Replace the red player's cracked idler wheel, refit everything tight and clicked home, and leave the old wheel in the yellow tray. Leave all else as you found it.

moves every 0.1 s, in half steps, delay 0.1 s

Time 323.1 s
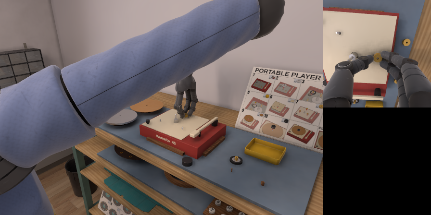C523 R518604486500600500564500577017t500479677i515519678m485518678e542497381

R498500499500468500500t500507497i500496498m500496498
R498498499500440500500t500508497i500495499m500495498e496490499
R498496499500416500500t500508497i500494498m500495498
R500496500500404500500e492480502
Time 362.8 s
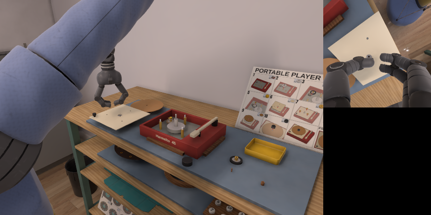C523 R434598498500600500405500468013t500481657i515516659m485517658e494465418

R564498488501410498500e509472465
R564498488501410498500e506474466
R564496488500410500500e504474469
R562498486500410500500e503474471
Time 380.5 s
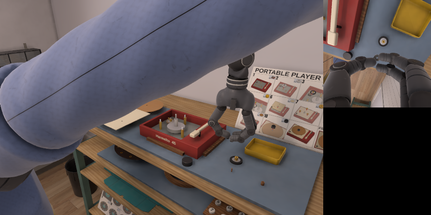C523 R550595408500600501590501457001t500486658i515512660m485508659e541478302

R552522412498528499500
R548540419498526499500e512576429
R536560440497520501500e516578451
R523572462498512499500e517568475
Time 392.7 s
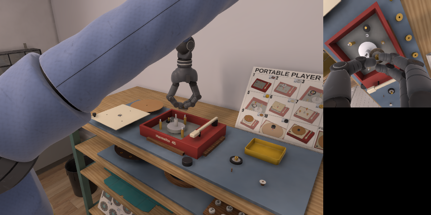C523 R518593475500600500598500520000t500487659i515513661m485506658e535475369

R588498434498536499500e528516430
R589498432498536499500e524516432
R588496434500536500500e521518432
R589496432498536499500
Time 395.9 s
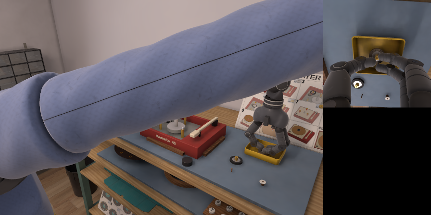C523 R586618427500600500576500435001t500486660i515512661m485507659e553499326

Rt500501500i500499500
Rt500499500i500501500m500501500
Rt500497500i500502500m500503500
Rt500496500i500504500m500504500
Rt500495500i500505500m500505500
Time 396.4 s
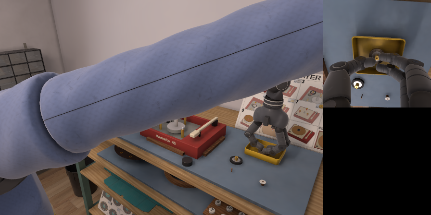C523 R586618427500600500576500435004t500484660i515513661m485509659e553499326

Rt500489500i500511500m500514501
Rt500483501i500517500m500520501
Rt500486501
Rt500492500i500509499m500511500
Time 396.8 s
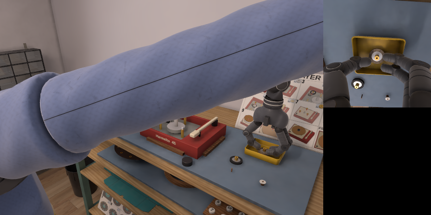C523 R586618427500600500576500435031t500471660i515526661m485524660e553499326

Rt500496500
R498494499t500497498
R497488501t500497502i500499500m500500499
R497480501t500500501i500498499m500498499
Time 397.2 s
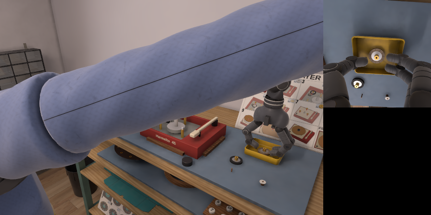C523 R586618427500600500576500435044t500465659i515531660m485531660e553499326

R494474498t500502501i500496499m500497499
R480470494t500502498i500501500m500501501e494488494
R462472489t500500498i500501500m500500501e494488484
R431482480t500501499i500503501m500502501e497494469
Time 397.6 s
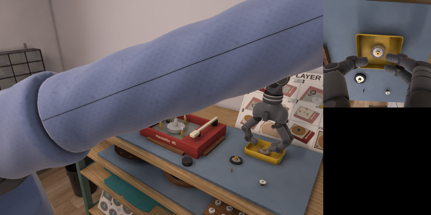C523 R584613426500600500576500434041t500466659i515530659m485530660e552497325

R410492473
R402496470t500501500
R408500472
R431508480
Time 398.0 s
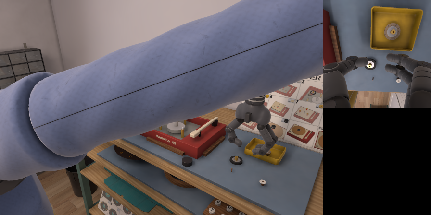C523 R565612420501600500576500435042t500467659i515532660m485531660e552496316

R457518488
R479514495
hold
hold
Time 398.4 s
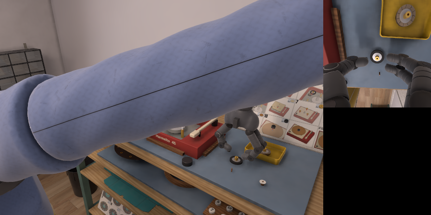C523 R558615418500600500576500435042t500467659i515532660m485531660e552498313

R498496499
hold
hold
R498496499
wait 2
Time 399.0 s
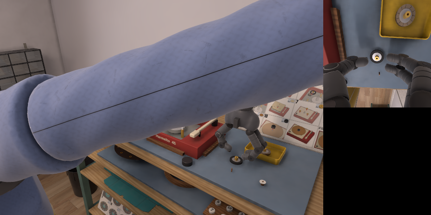C523 R558615418500600500576500435042t500467659i515532660m485531660e552498313

hold
R494508498e501502503
R492520497
R494524498
R497520501
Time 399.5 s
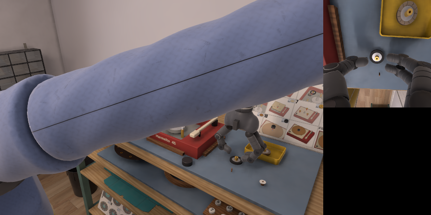C523 R557617417500600500576500434042t500467659i515532660m485531660e552498313

R497516501
R496512499
hold
hold
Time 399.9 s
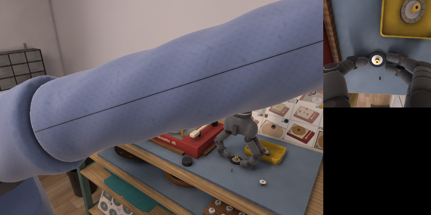C523 R557622417500600500576500435042t500467659i515532660m485531660e553500314

hold
hold
Rt500505500i500496500m500496500
Rt500506500i500495500m500495500
Ri500495500m500495500
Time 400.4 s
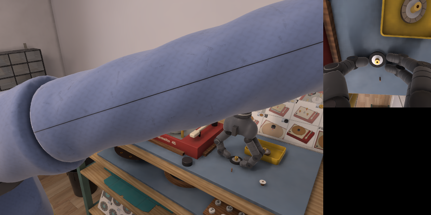C523 R557622417500600500576500435039t500469659i515530660m485530660e553500314

Rt500503500i500495500m500495500
Rt500498500i500499500m500495500
Rm500499500
Rt500502498i500497499m500497499
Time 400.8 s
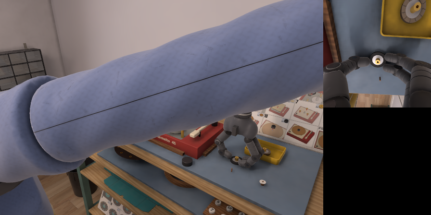C523 R557621417500600500576500435033t500471659i515527660m485525661e553500314

Rt500508497i500493498m500495498
Rt500508497m500494498
Rt500508497
Ri500492497m500493497
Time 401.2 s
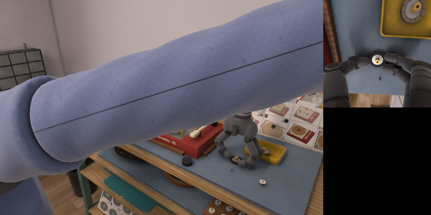C523 R557622417500600500576500435032t500471659i515526660m485524660e553500314

Rt500509496
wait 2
R498494499
R498488499t500510496
R497472501m500492497
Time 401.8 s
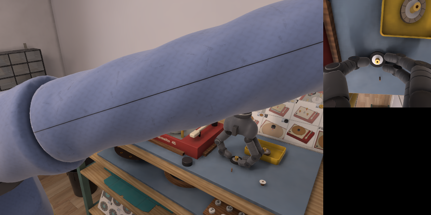C523 R557621417500600500576500435032t500471659i515526660m485524660e553500314

R496454502t500510495i500491496
R493432507500498500500e488470499
R487416513498494499500m500492496
R472412531498484499500
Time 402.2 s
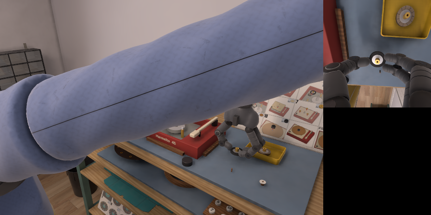C523 R557610418500600501576500435032t500471659i515526660m485524660e551496312

R456420555500476500500t500511494i500490496m500491496
R442440572500468500500e486454568
R435460582499464502500e486458582
R430476586499460502500e486468589
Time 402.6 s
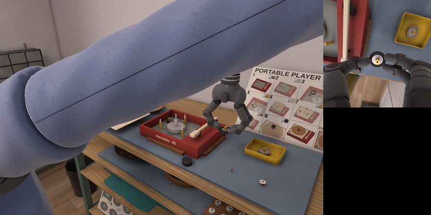C523 R547596430500600500588500452032t500471659i515526660m485524660e548486321

R429490587500460500500e487478590
R430494586501460498500e486484589
R429496587502458501500e482486591
R427498586502460501500e480488590
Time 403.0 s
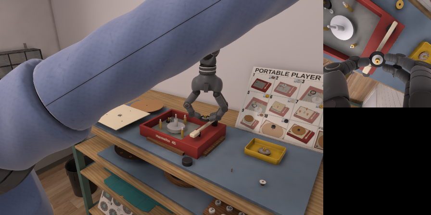C523 R532594449501600499598499480032t500471659i515526660m485524660e544479342

R429496587502460501500e476488593
R429496587502460501500e472490592
R429498587502460501500
R430504586503460499500
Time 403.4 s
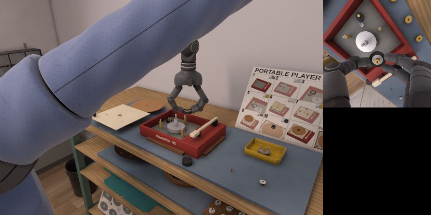C523 R517594468500600499599500511032t500471659i515526660m485524660e537475363

R432514582503462499500
R443534570502468501500
R454550554500476500500
R473554530502486501500
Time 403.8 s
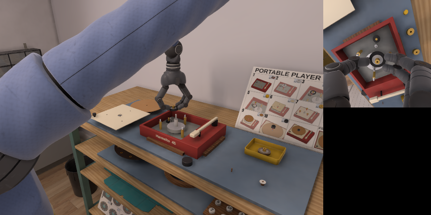C523 R504599485500600499593500536032t500471659i515526660m485524660e530475382

R489544509503494499500e505524521
R498522499
hold
R497498501
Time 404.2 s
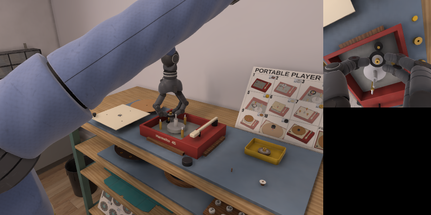C523 R502608487500600500591500540032t500471659i515526660m485524660e529479389

R497498501
hold
hold
R498498499
R498502499
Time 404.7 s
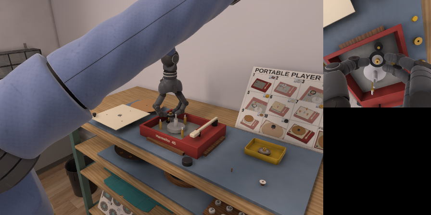C523 R502608488500600500592500540032t500471659i515526660m485524660e529480389

R498506499
R497508501
R497506501
R496504499
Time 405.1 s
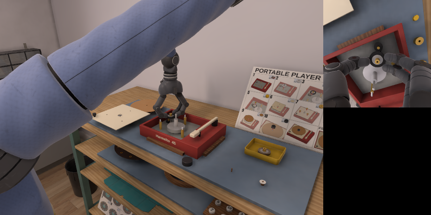C523 R502609488500600500592500540032t500471659i515526660m485524660e530481389

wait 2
R497498501
hold
R497500498
hold
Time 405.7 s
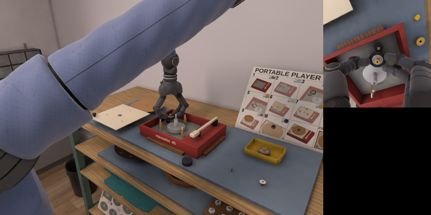C523 R502610488500600500592500540032t500471659i515526660m485524660e530481389

R498498499
R500498500
R499502502
R497506501
R497508501
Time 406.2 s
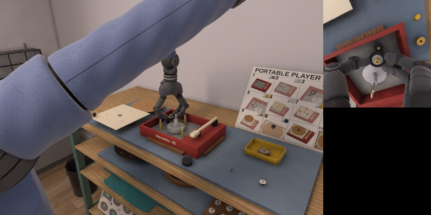C523 R502611487500600500592500540032t500471659i515526660m485524660e530482389

R497508501
R497508501
R497508501
R498508499
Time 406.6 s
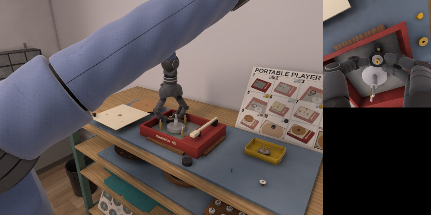C523 R502613487500600500592500540032t500471659i515526660m485524660e531483390

R498508499
R497508501
R498510499
R497498501500500500500
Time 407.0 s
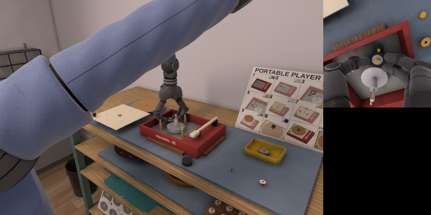C523 R502615488501600500591499540032t500471659i515526660m485524660e531484391

hold
hold
R498496499
hold
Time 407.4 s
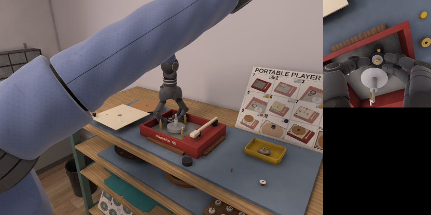C523 R502615488501600500591499541032t500471659i515526660m485524660e531484391

hold
hold
R498498499
R496502499
R496502499501502503500
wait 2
R497498501500500500500
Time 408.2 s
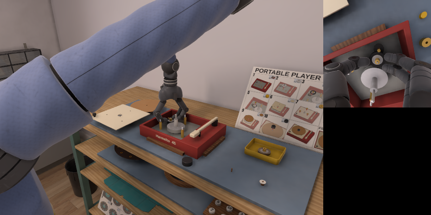C523 R502615487500600500591500541032t500471659i515526660m485524661e531485391

hold
hold
hold
Rt500510495i500492497m500493497
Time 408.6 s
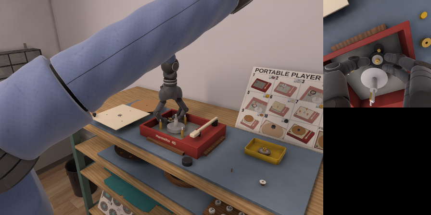C523 R502616488500600500591500541032t500471659i515526660m485524660e531484391

Rt500504498i500497499m500497499
Rt500499500i500501500m500501500
Rt500498500i500502500m500502500
Rt500496500i500504500m500504500
Rt500495500i500505500m500505500
